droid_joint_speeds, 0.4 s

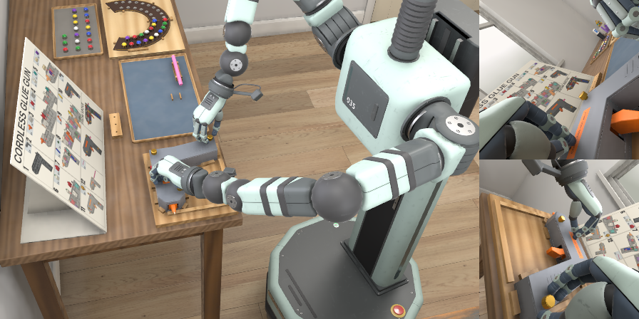R joints 149 34 4 138 7 20 -43, 412 -213 67, -1 1 -100, 93 35 -1, 21, tips 12 22 105, 20 56 105, 5 56 105, -8 34 55. L joints 96 11 53 81 -11 5 -77, 568 -131 62, 25 -45 -86, -40 76 -51, 0, tips 10 -41 102, 18 -39 104, 3 -43 106, -11 -42 102. Torso joints 665. Base. Camera 834 740 1096, -32 -60 -73, -90 43 4

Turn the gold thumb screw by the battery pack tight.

[-0.20, 0.11, -0.07, -0.69, -0.45, -1.64, -1.81, 0.74, 0.000, 0.000, 0.000, 0.000, 0.000, 0.000, 0.000, 0.000, 0.000, 0.000, 0.000, 0.000, 0.00, 0.00, 0.00, 0.00, 0.00, 0.00, 0.00, 1.00, 0.000, 0.000, 0.000, 0.000, 0.000, 0.000, 0.000, 0.000, 0.000, 0.000, 0.000, 0.000, 0.000, 0.000, 0.000, 0.000]
